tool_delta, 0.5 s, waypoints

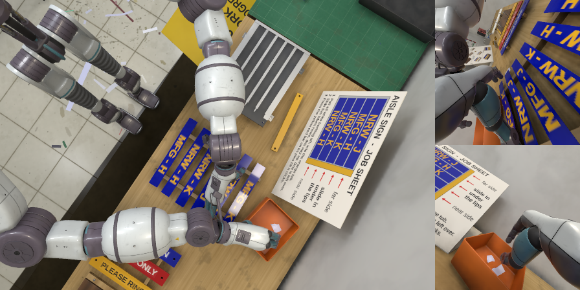R 161 945 -214, 52 84 -16, 80 -55 -26, 16, tips 21 33 153, 23 84 155, 9 55 93. L 39 998 -99, 43 85 -29, 52 3 86, 119, tips 22 38 137, 30 -153 137, 6 -154 138. Base. Camera 1041, 0 100 8, 100 0 0

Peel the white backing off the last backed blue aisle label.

R481443422499500500497t500502499i500497499m500499499 L501500500t500500500i500500499m500500499 B500500500
